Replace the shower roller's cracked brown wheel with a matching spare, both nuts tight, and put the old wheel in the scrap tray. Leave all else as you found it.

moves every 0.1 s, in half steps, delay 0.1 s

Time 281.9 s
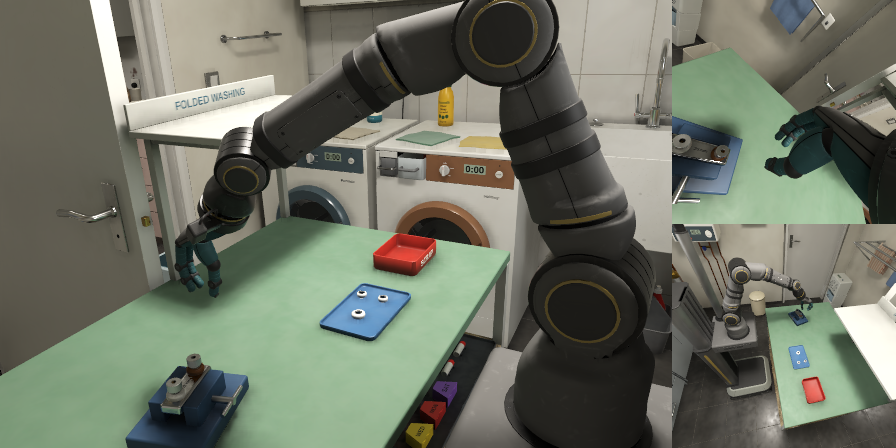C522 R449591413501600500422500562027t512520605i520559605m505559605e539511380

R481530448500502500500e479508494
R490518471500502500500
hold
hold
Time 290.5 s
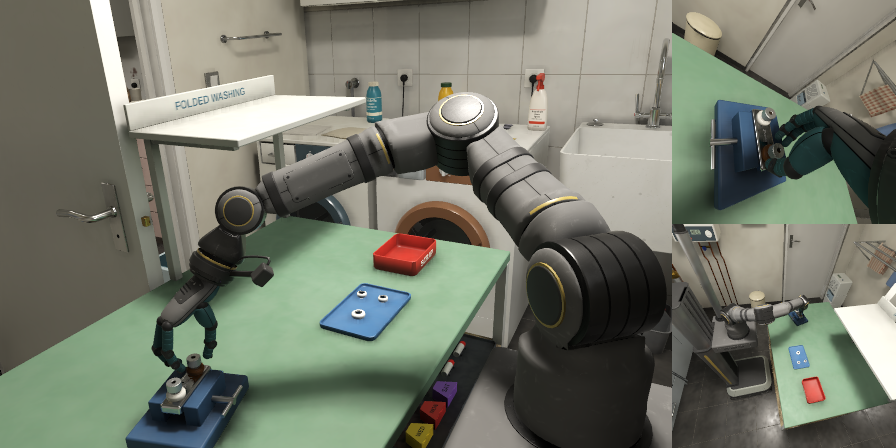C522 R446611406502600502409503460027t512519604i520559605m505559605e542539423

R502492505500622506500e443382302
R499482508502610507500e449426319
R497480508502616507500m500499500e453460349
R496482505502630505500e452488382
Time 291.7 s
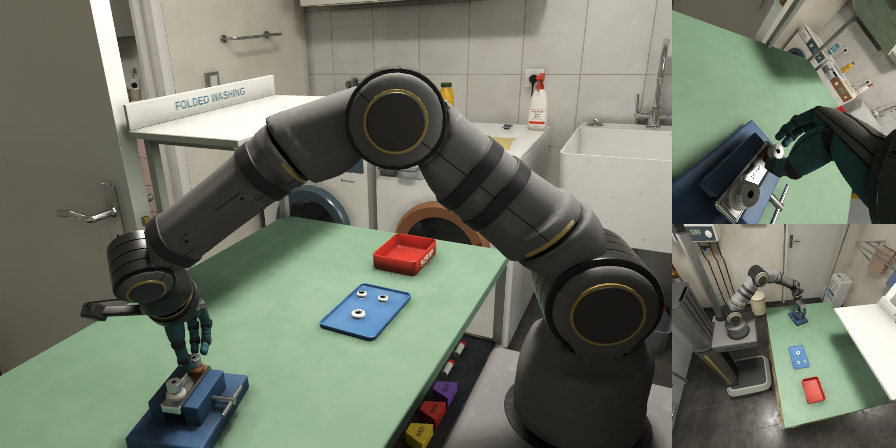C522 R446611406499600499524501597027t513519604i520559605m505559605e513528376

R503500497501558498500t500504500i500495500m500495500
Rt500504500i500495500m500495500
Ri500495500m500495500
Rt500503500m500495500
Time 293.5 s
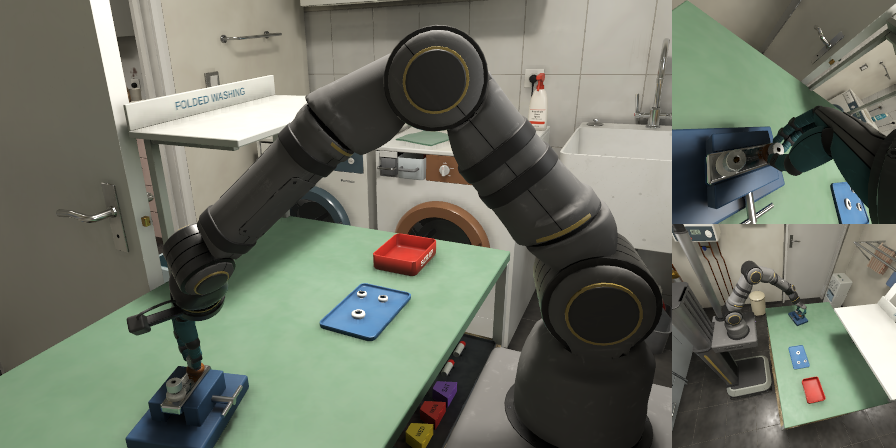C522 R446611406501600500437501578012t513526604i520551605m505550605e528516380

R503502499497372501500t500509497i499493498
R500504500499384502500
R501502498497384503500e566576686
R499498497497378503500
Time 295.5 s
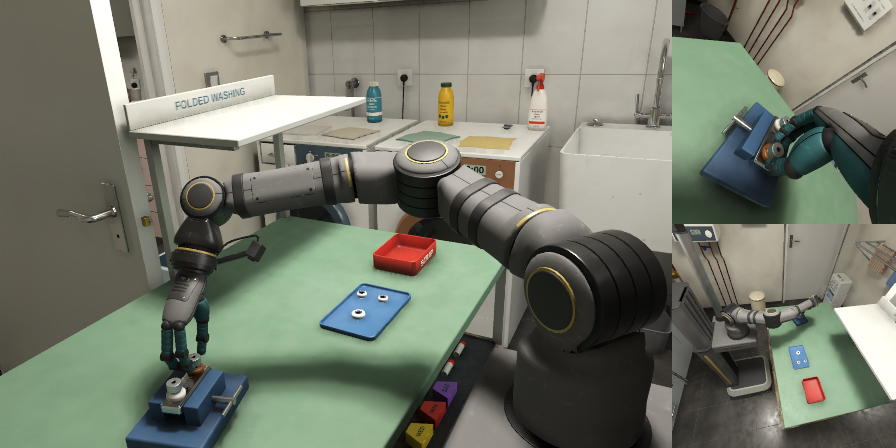C522 R446611406501600501447502415027t513519604i520559606m505558606e536552427

R503504497499652502500
R505506498497648501500
R504506500499640504500
R502496505500630504500e443368300
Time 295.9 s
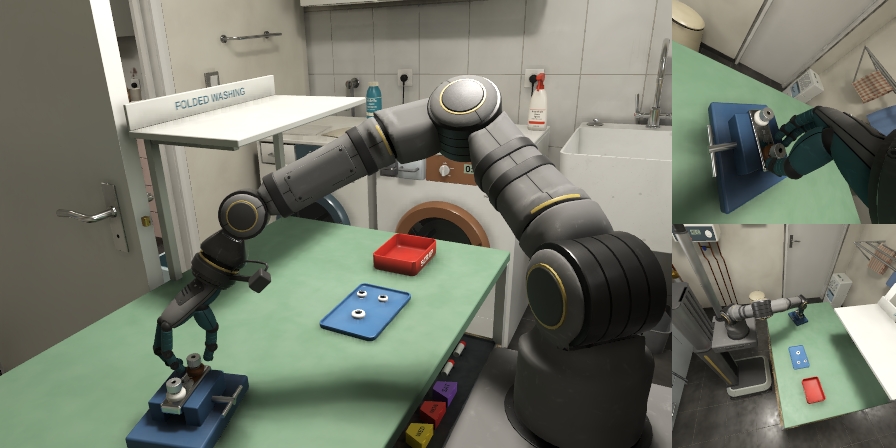C522 R446612405503600501402503479027t513520604i520559606m505559606e539527412

R499484508502622507500
R497478509502624507500e452450340
R495478507502634507500e452480369
R495482507504646506500m500498499
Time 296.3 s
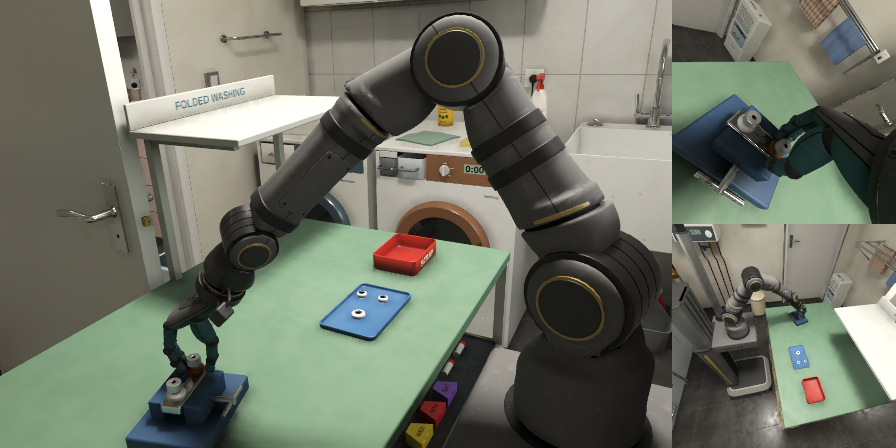C522 R447613405503600499407503536027t513520604i520559606m505560606e532517390

R494488504507652505500
R497492503508654503500m501500500
R499494502506654500500
R500496500504654500500
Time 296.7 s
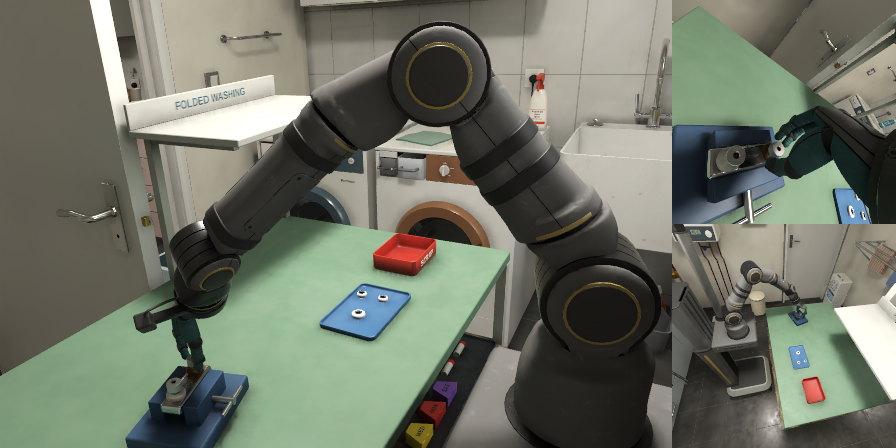C522 R446611406500600498459502591026t513520604i520559606m505559605e523519378

R501498496503652499500i500498500m500499500
R502500494501632498500t500504500i500493500m499495500
R502502494501604498500
R503500497501566498500t500504500i500493499m500495500
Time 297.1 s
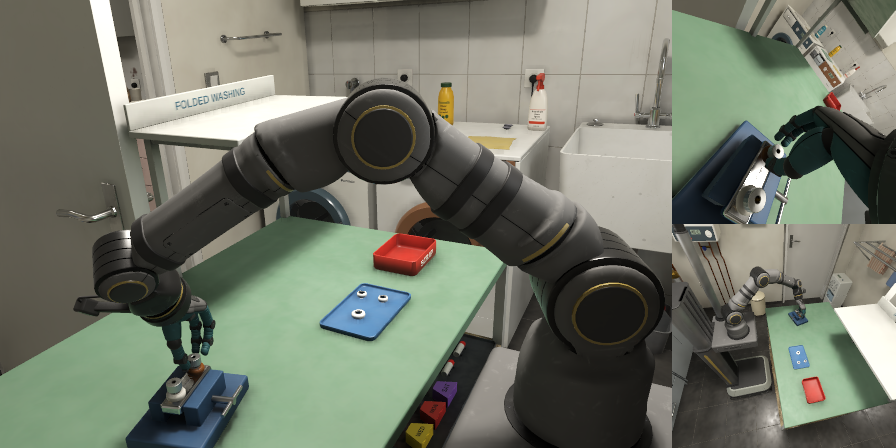C522 R446611406499600500544500590022t513522604i520555606m505556605e508534375

R503500499t500504500i500493499m500495500
Ri500499500m500495500
R502500501500504500500t500501500m500495500
R500500500i499498500m500499500
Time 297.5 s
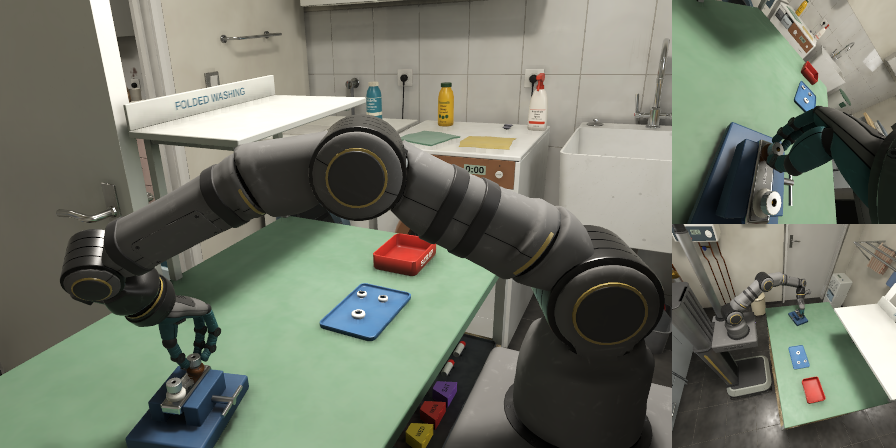C522 R446611406500600500562500578014t513525604i521552606m505551606e506538376

Rt500504499i499495499m500498499
Rt500508498i499493498m500497498
Ri499494498
R500500500500490500500i499494498m500496498
R500498500500476500500t500508498
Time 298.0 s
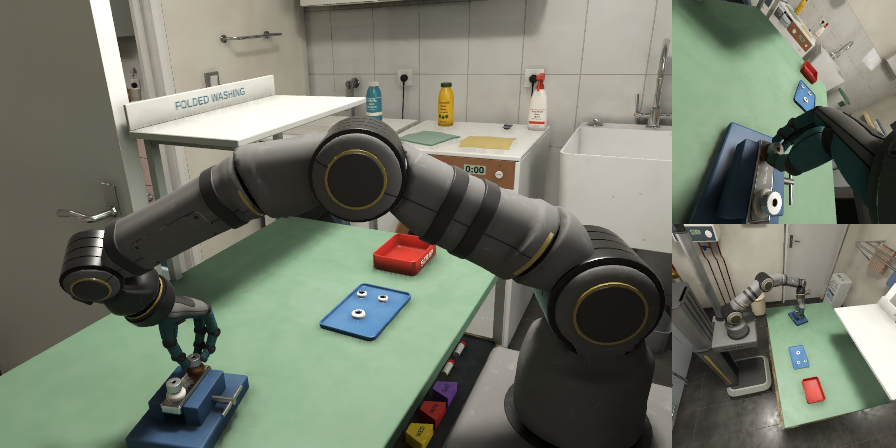C522 R446611406500600500562500578012t513526604i521551606m506550605e506538376

R500498500500444500500t501509498i498493498m499495498
R499498502498408499500t501510497e551430500
R501498503498376499500t501510497
R502498501498358499500i499492497
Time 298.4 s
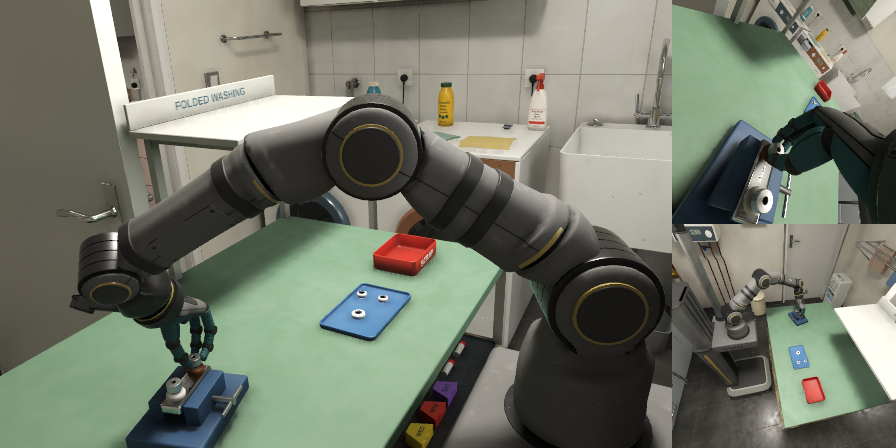C522 R446611406500600500536500593012t513526604i520550606m505550605e509533375

R502498501500350500500
R503500499500348500500i499494498
R503500499500348500500
R503500497498350499500
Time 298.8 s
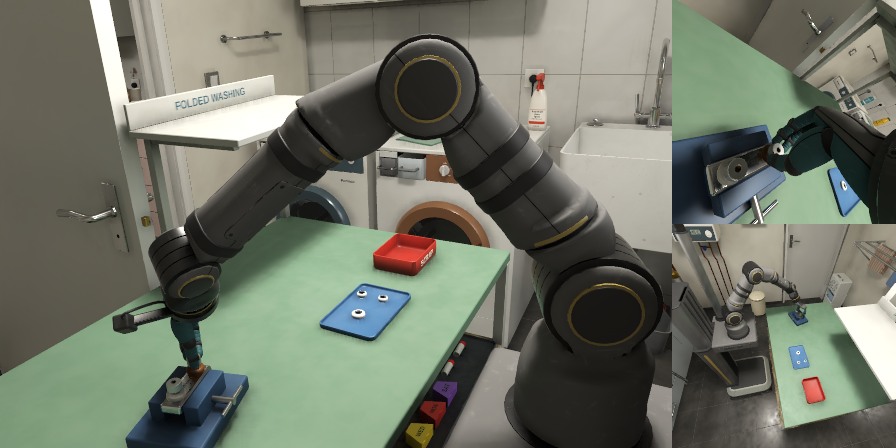C522 R446611406501600500449500586011t513525604i520550606m505549605e525518377

R503502497498358499500
R503502499497372501500
R502502501497384501500i498491497
R502504501497386501500e562562678
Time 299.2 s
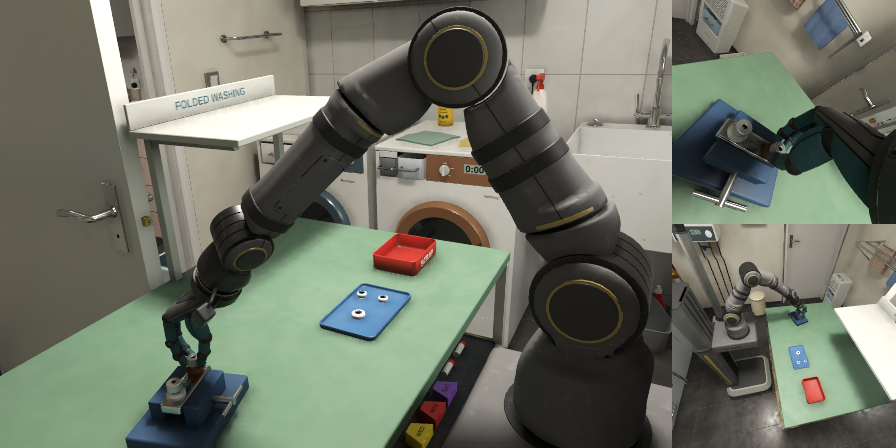C522 R446611405502600500407502538011t513528604i521551606m504552605e531515385

R500500500497380503500t500507498
R499494502495372502500
R499492504494362504500
R500490506492354504500i499495499
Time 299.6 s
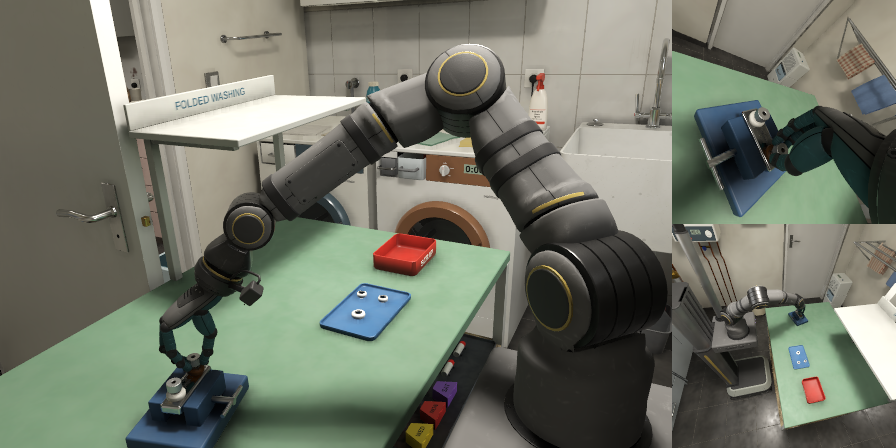C522 R446612405502600503406503465011t511526604i520548605m504551605e541534419

R500492506493348502500t503510497i500497499m501493497
R500494504494350500500
R501496503494358500500
R502496501494378500500t499506499i499497499m500497499
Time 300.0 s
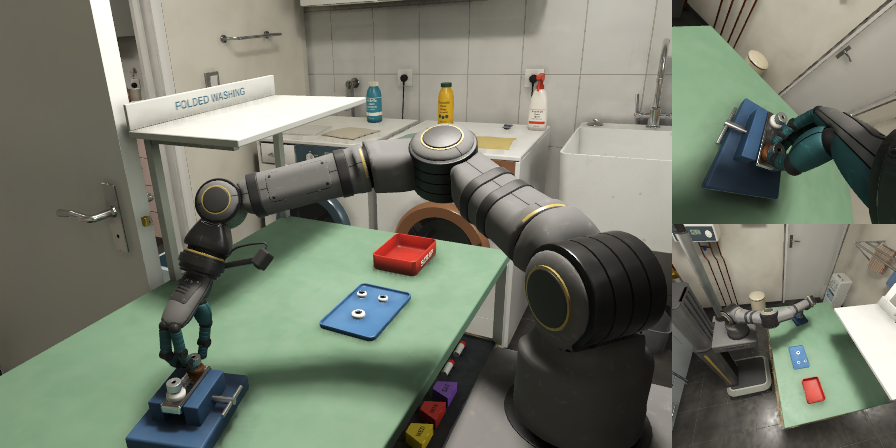C522 R446611406500600502459502409011t515526604i521550606m505550605e531556425

R504498501494410498500t498501500i499499500m499500500
R503496499496446499500t498499500i499500500m499501500
R503496499497482497500t498498500i499500500m500502500
R502498501499516497500t499498500i500501500m500502500
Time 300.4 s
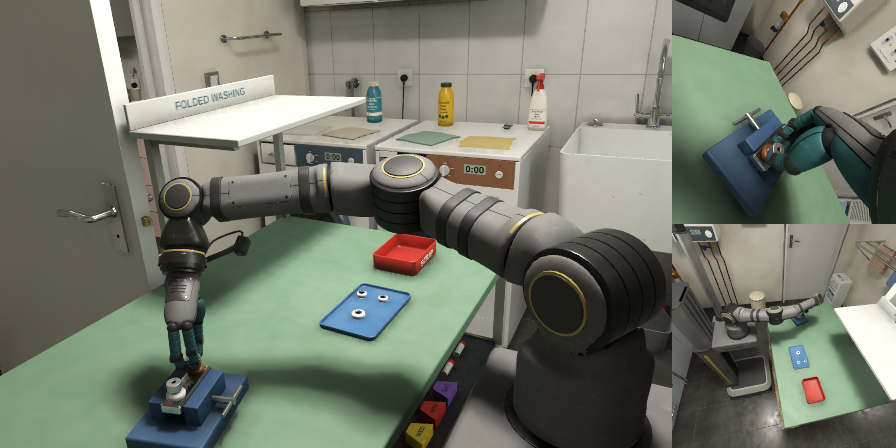C522 R446611406499600500497500400015t514524605i520551606m505552605e521561419

R502498501499556497500t499498500i500502500m500503500e555486535
R501500503500592500500t499494500i500509500m500507500
R502498501500622500500t499495500i500508499
R502498501500640500500t499498500
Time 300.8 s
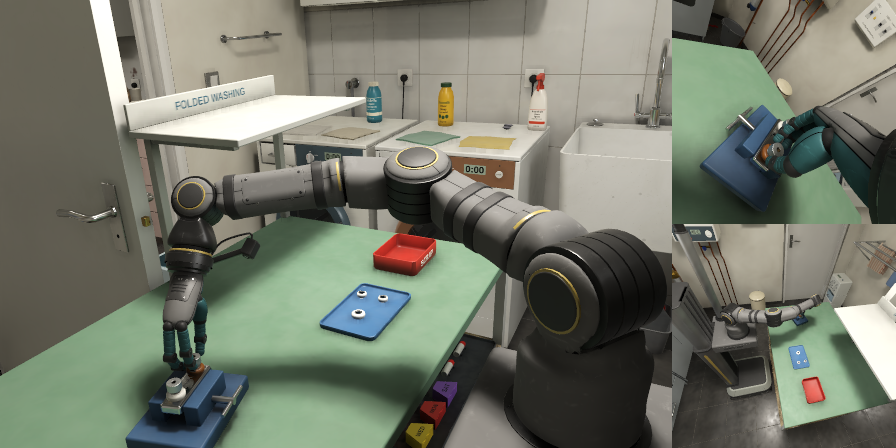C522 R446611406500600501460501408026t513519605i520557606m505558605e531556425

R504500500497650501500
R505502498497652501500
R505506498497648501500
R504506500499644502500i500499500m501500500
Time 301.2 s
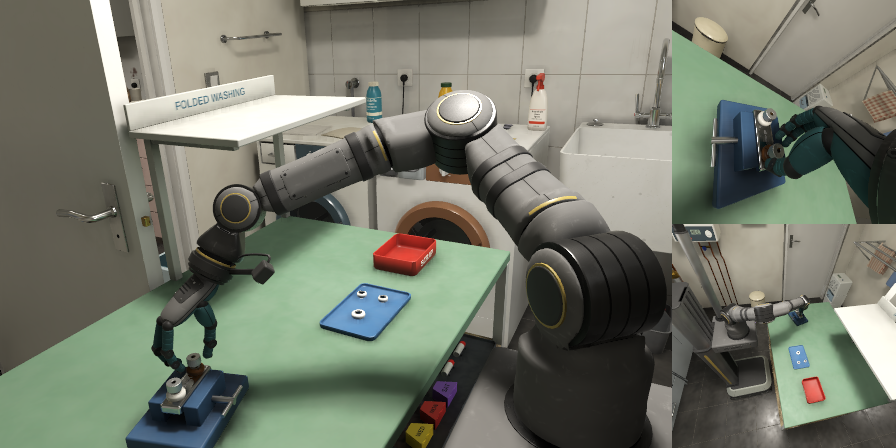C522 R446611405502600502411502455028t513519605i520560605m505559605e541542424

R503500503500634504500e447360303
R499488508502624507500
R499480508502622507500e452442329
R495478507502630507500e453474357
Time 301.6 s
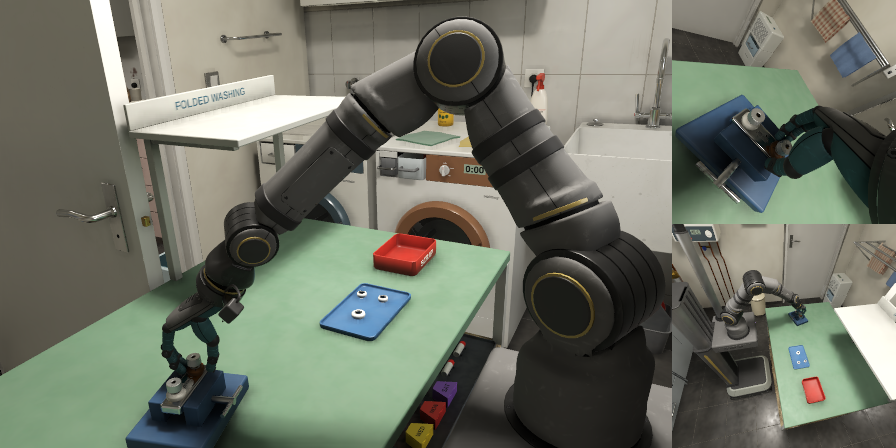C522 R447613405503600499405503531028t513519605i520559605m506560606e532517391

R495482507504642506500
R493486506507650505500m499498499
R496490505508654503500
R497494501506656500500
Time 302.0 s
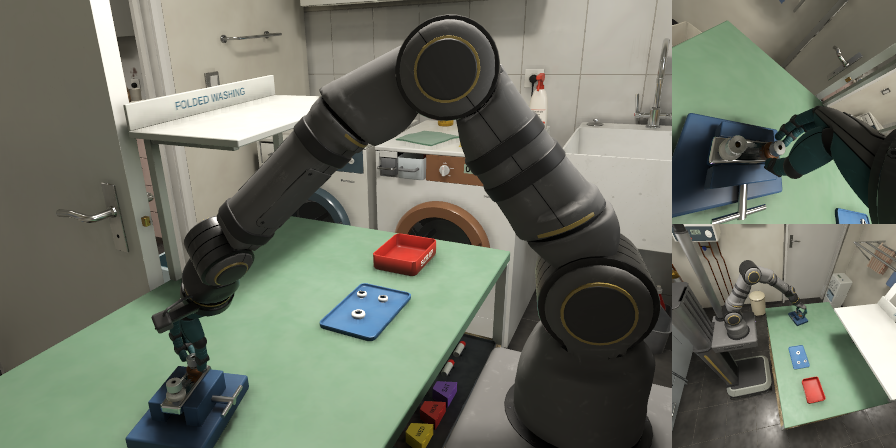C522 R446611406500600498453502588027t513519605i520559605m505559605e524518378

R500496500504656500500
R501498496503654499500m500501500
R503500497501640498500t500505500i500496500m501496500
R504500495501612498500
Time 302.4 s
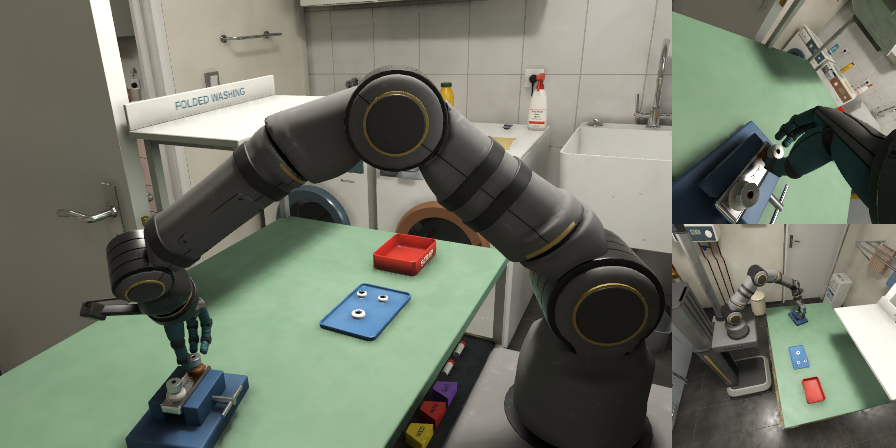C522 R446611406499600500533501594025t513520605i520558605m505558605e511530375

R503500497501576498500t500505500i500496500m500496500
R501500496501542498500t500505500i500495500m500496500
Rt500505500m500496500
R502500501t500505500i500495500m500496500
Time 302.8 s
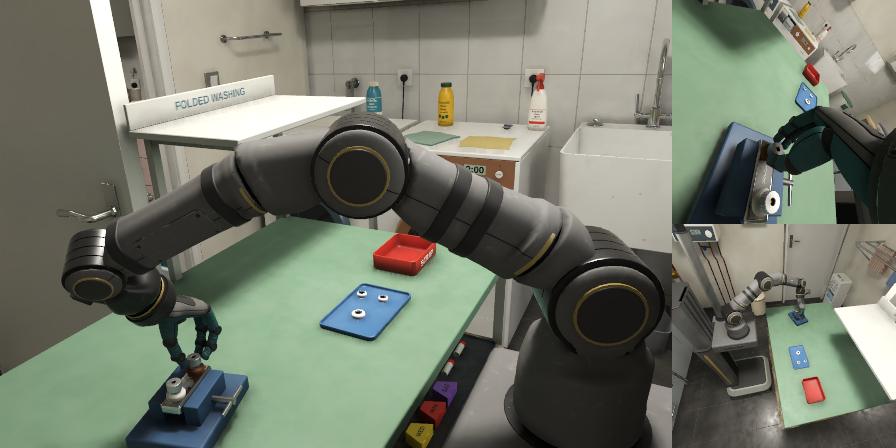C522 R446611406500600500562500579015t513526605i521553605m506553605e506538375

Rt500499500i499500500m500495500
Rt500504498i499498499m500499499
Rt501509497i499496499m500498499
R500500500500496500500t501510497
R501500503500482500500i499496499
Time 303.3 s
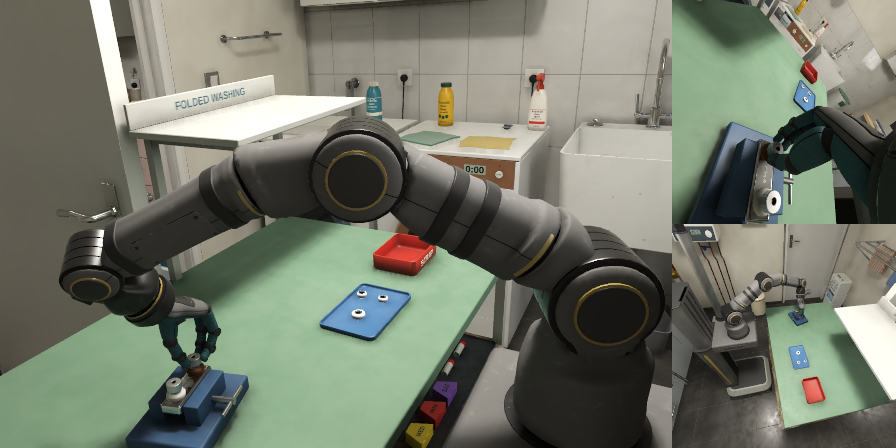C522 R446611405500600500562500578013t513526604i520553606m506551605e506538375

R501498503500456500500t501508498
R501498503500418500500i499495498
R501498503500386500500e566416501
R501498503498362499500
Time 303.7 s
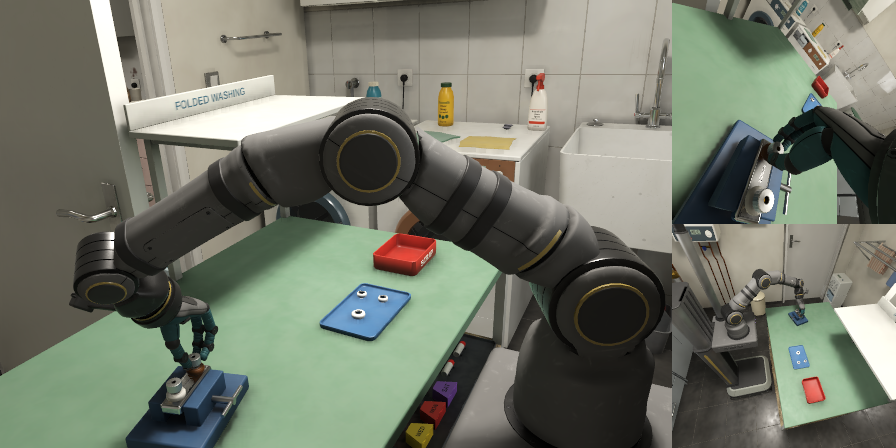C522 R446611406500600500532500595013t513526604i520552605m506551605e511530374

R501498503498352499500t501509498m500497499
R502500501498348499500t500511497
R502500501500348500500t500512496m500497498
R503500499498348499500
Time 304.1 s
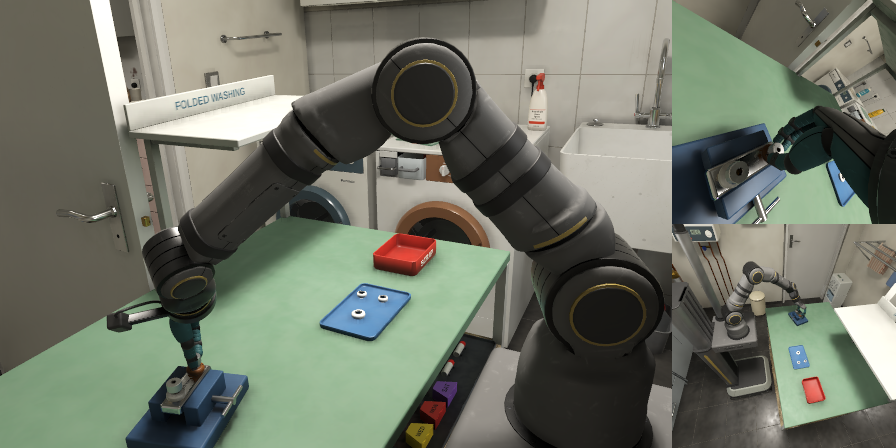C522 R446611406501600500455500589012t513526605i520551605m506551605e524518377

R503502499498354499500
R502502501497366501500i499495499m499496498
R502502501499380502500t500509498m499494498
R500502500499386504500e558548666
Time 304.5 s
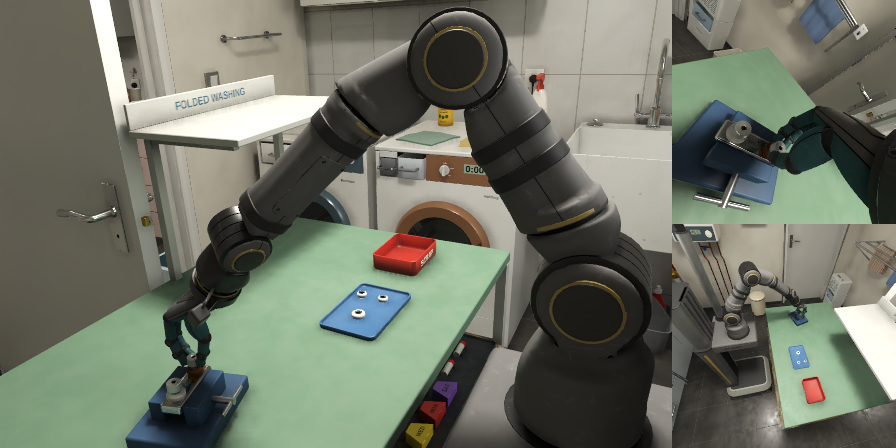C522 R447611405502600500406502535011t513529604i520553605m505553605e532516389

R498500499497382503500
R497496501495374502500
R497490503494364504500
R498488506494356504500
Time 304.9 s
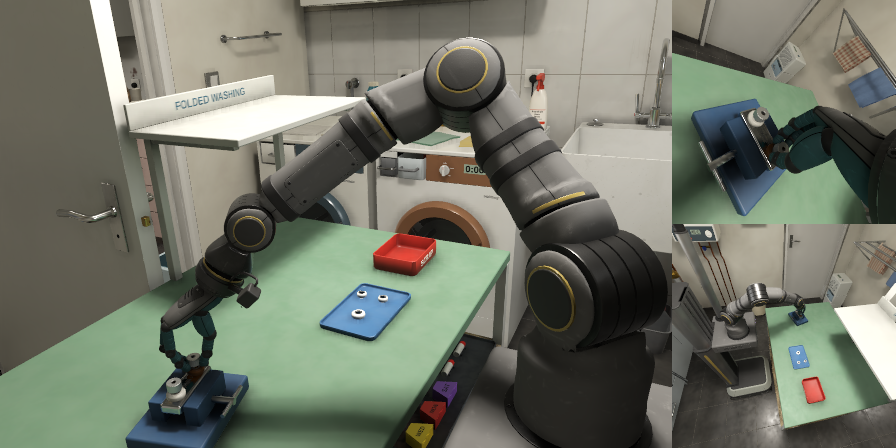C522 R446612405503600502402503480011t512528604i520551605m504553605e539525411

R498490506494350504500
R499492504493348502500
R501494503494354500500t498511496i500498499m501496498
R502496501494368500500t498509497m500497499
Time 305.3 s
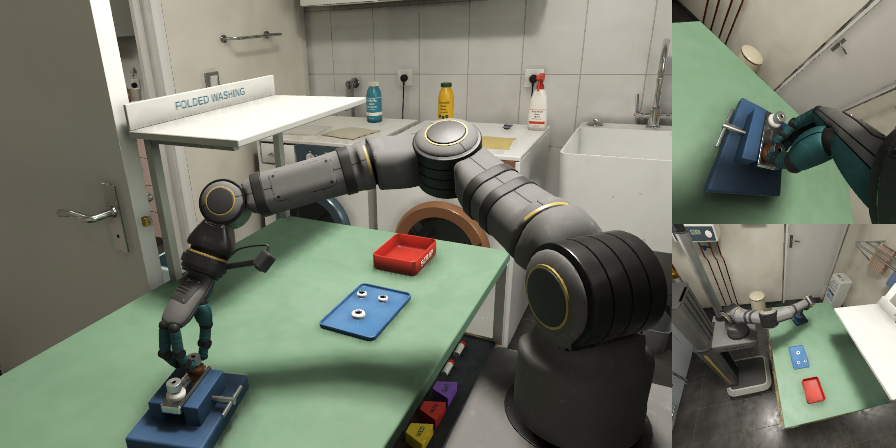C522 R446611406500600502454502411012t515527605i520551605m505551605e533555426

R503496499494400498500t499503500i500499500m500499500
R501496498494434498500t499499500i499499500m499500500
R501496498496472499500t499498500i499500500m500501500
R503498499498504499500t499498500i500501500m500502500
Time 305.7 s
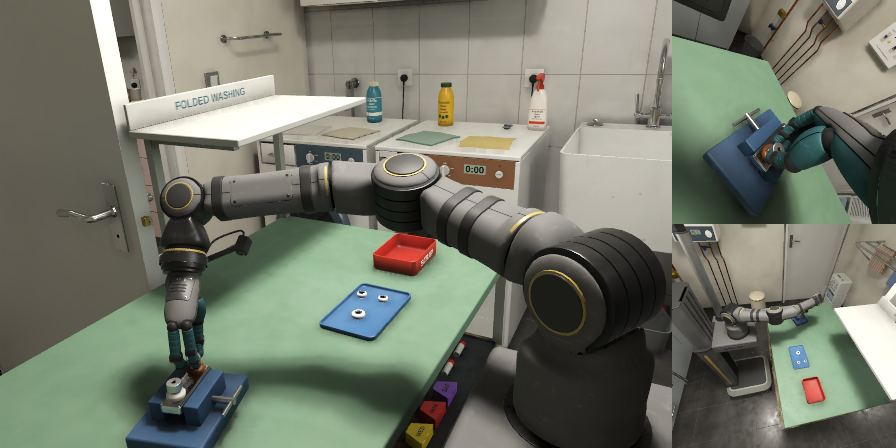C522 R446611406500600501495500400014t515525605i520552605m505552605e522560420

R502498501499544497500t499498500i500502500m500503500
R502500501501580498500t499495500i500506500m500506500e575472545
R501500503500614500500t498494499i500506500
R502500501500636500500t498496499
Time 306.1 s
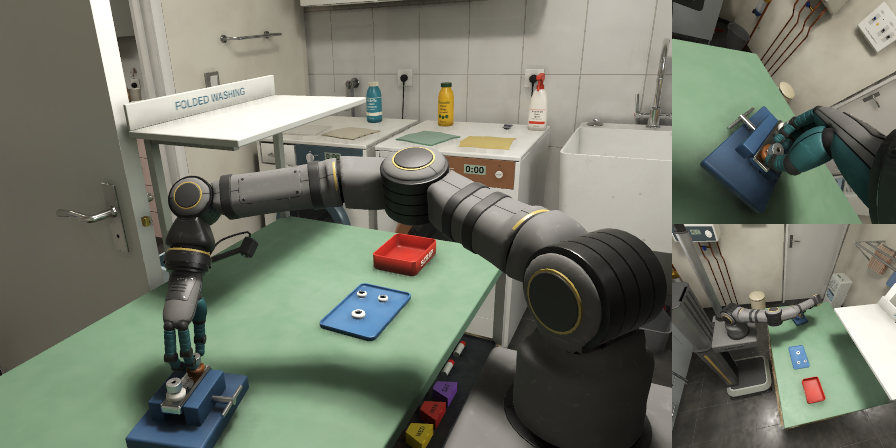C522 R446611406501600501473501404022t514521605i520555605m505557605e526559422

R503498499499648502500t499499499
R503500497497652501500i500501500m501501500
R505504498497650501500
R506506500499646502500
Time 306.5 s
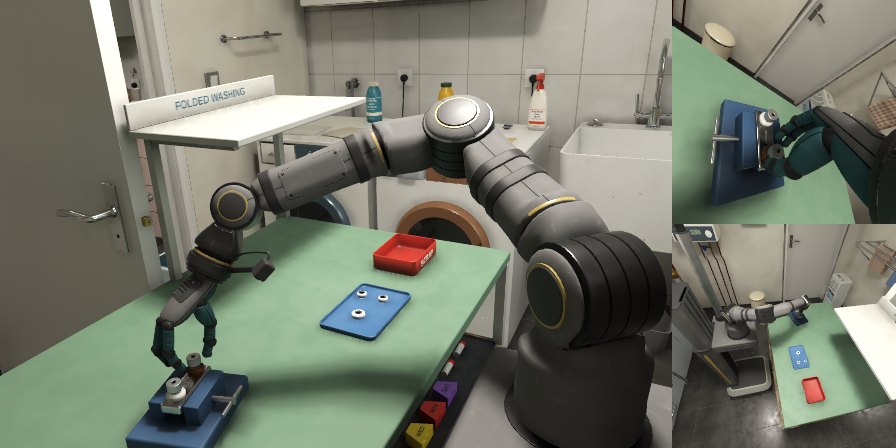C522 R446611405502600501409503459027t513519604i520559605m505559605e541537421

R505502504499636504500
R502492507500626506500e445390303
R497482509502620507500e449432321
R495480507502628505500e452468348
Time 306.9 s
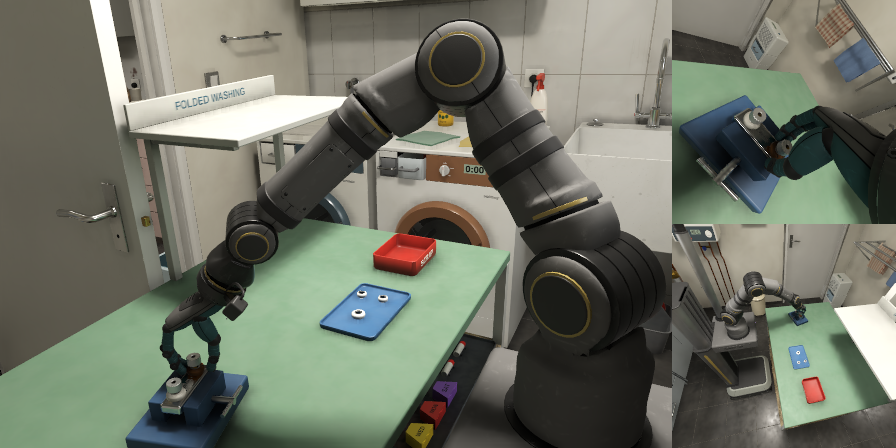C522 R447613405503600499404503527028t513519604i520559605m506561605e533517393

R493480506504638506500m499498500
R493484506507648505500
R496486505507654505500m500499500
R497492503506656502500
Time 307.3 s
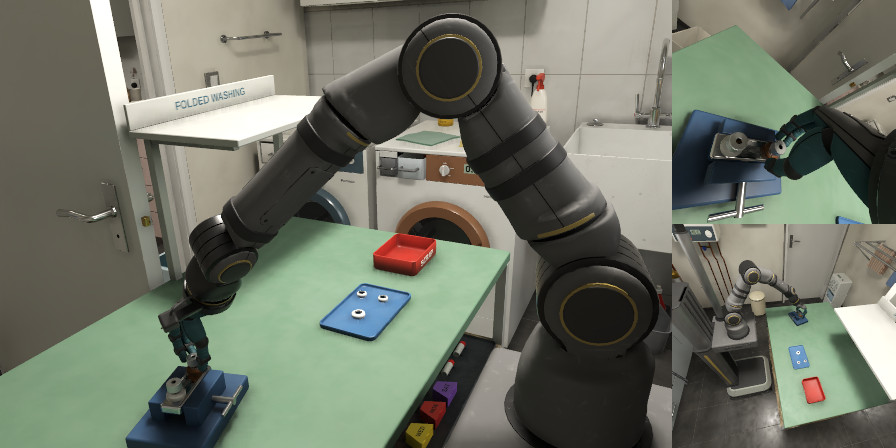C522 R446611406501600498439502579027t513519604i520559605m505559605e528516380

R500496500504656500500
R501498498503654497500
R502500494503646497500t499502500i500497500m500497500
R502500494501620496500t499504500i500495500m500495500
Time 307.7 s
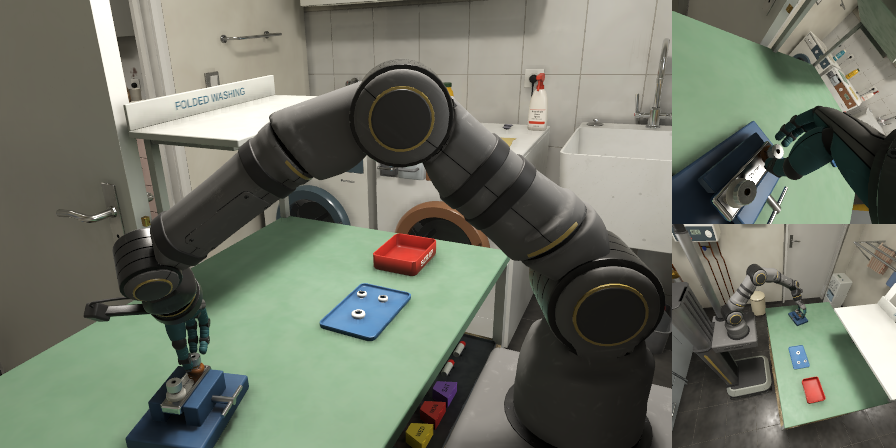C522 R446611407499600499518501598027t513519604i520559605m506559605e516525374

R502500494501588498500i500495500m500495500
R503500497501552498500t500504501i500494500m500495500
Rt500503501i500494500m500495500
Rt500504500i500494500m500495500
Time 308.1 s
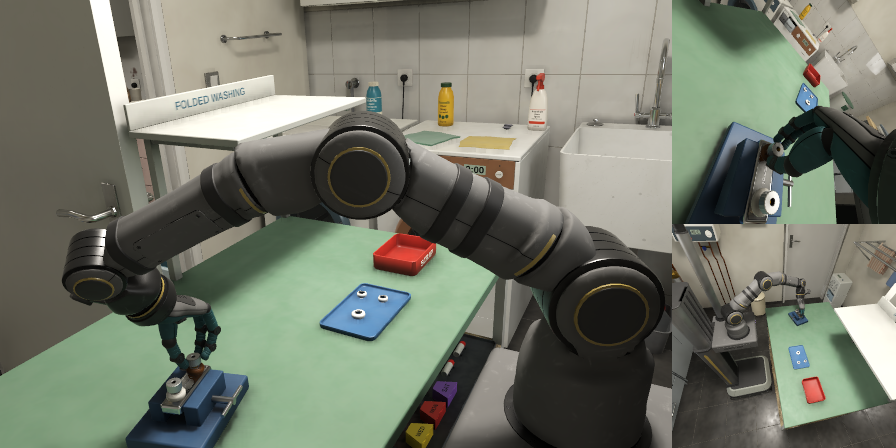C522 R446611406500600500562500579016t512524605i520552606m506552606e506538375

Rt500506500i500500499m500494500
Rt500503499i500497499m500499499
Rt501507498i499494498m500498498
R499500502500498500500t501509497i499493498m500497497
R499498502500486500500t501508498
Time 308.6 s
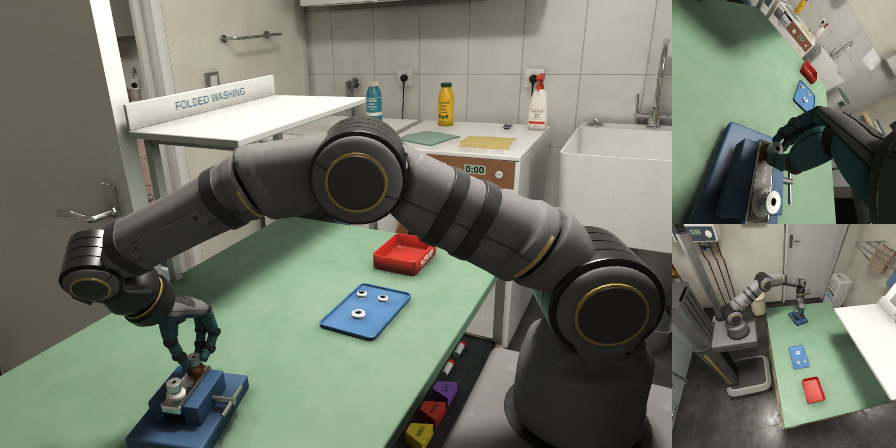C522 R446611406500600500562500578012t513526605i521552606m506550605e506538375

R499498502500466500500
R499498502499428502500
R499498502499394502500
R499498502498368499500e578408503
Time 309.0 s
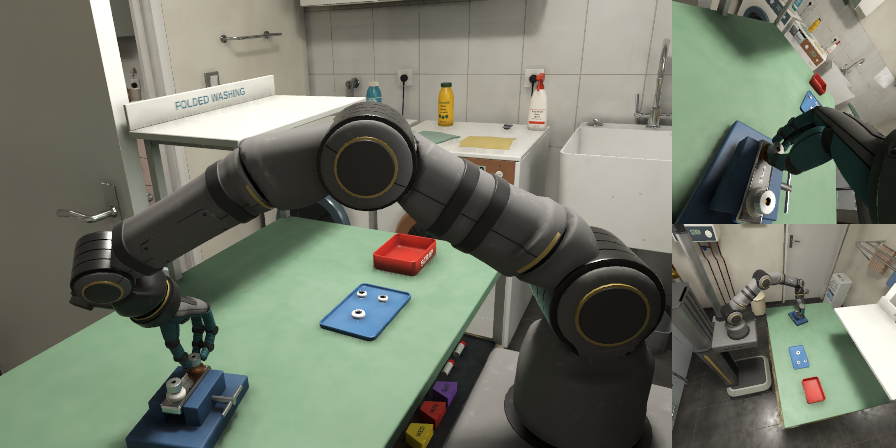C522 R446611406500600500537500593012t512526605i521551605m506551605e510531373

R500498500500354500500t502509498m499495499
R500498500500350500500t502511497i499494499
R503500499500348500500t501512496
R503500499498348499500m500496498
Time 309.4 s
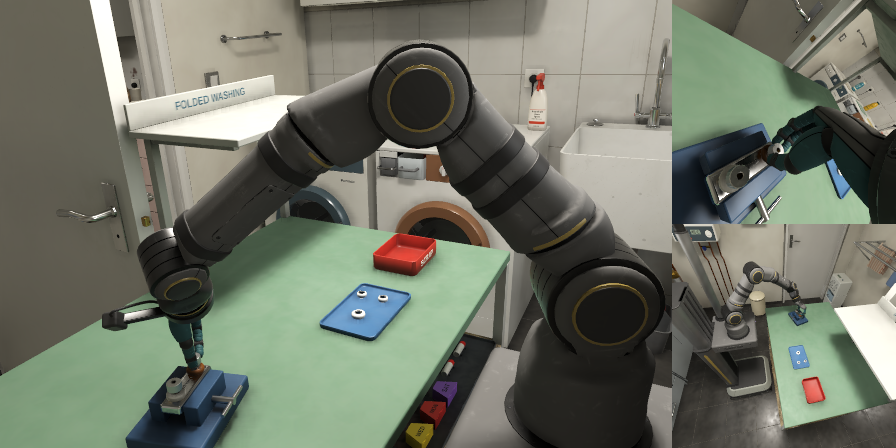C522 R446611406500600500460500592011t513525605i521550606m505549605e523519375

R503502497498352499500i498494498
R503502499498364499500
R503504499497378501500
R502504501499388502500
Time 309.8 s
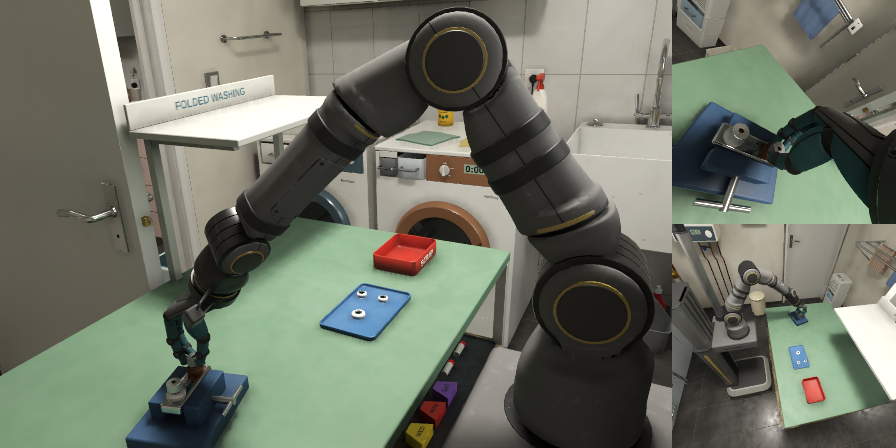C522 R446611406502600500411502546011t513528604i520552606m505551605e530515382

R501502498497386501500t500508498i499491497e562572685
R500496500495380502500
R499492502495370502500
R499490504492360504500
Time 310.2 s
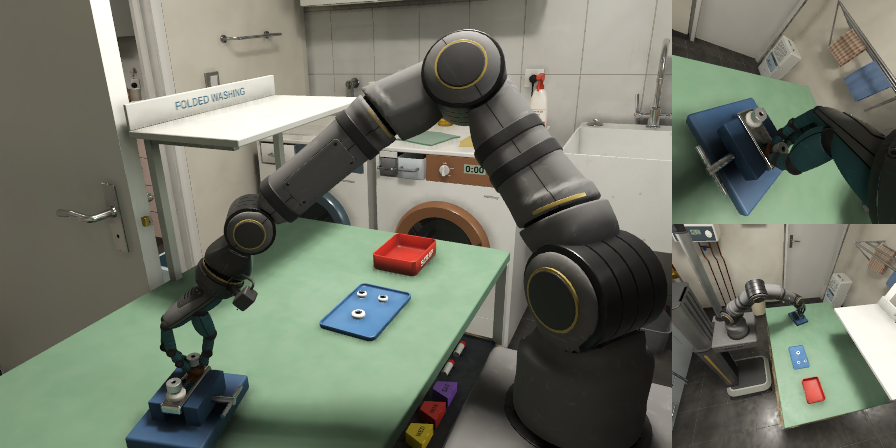C522 R446612405503600502401503486011t511528604i521549605m505553605e538523407

R498490506492352504500t503509497i499496498m500492497
R500492506493348502500
R500494504493352502500
R501496503494362500500t499511497
